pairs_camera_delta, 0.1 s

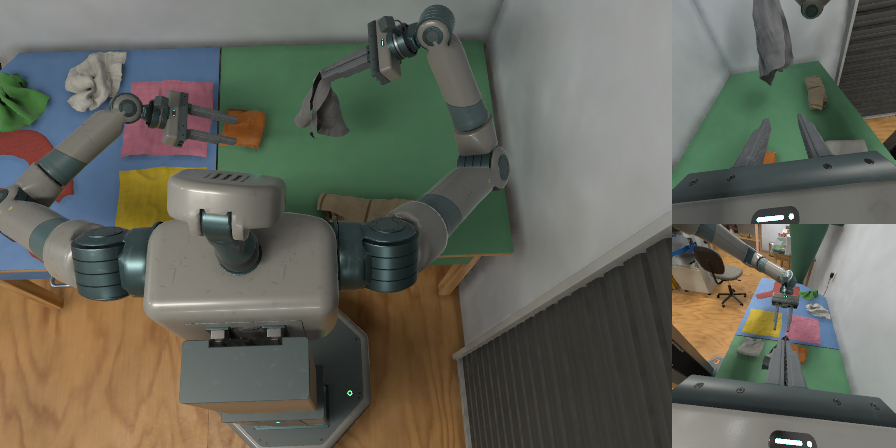R -16 -330 1293, -82 22 52, -4 -94 34, 2. L -268 -240 1497, 88 13 46, 4 94 -33, 50. Base. Camera 2357, 1 -34 -94

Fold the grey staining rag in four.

R: position x=+0 y=+0 z=+0 rotation rx=+0.0 ry=+0.0 rz=-0.1 grip=-2 | L: position x=+0 y=+0 z=+0 | base forward=+0 left=+0 turn_left=+0.0
